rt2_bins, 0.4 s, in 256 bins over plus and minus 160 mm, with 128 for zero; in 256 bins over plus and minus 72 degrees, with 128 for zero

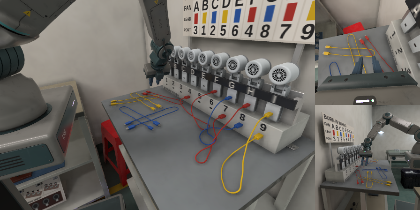R 523 257 904, -2 58 -82, 100 3 0, 26. Camera 310 -468 1173, 26 85 -46, 94 -32 -7

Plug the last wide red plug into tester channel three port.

0 106 185 112 128 128 172 194
